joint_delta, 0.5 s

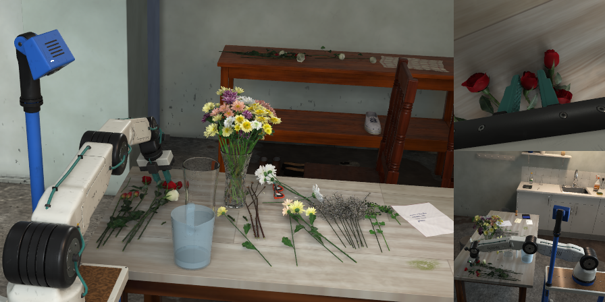R joints -88 77 30 -17 58 14, 323 879 24, 25 26 -93, 96 -19 21, 26. Camera 707 -1250 1000, -8 93 -37, 99 10 3

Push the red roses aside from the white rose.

R471509498414504579496
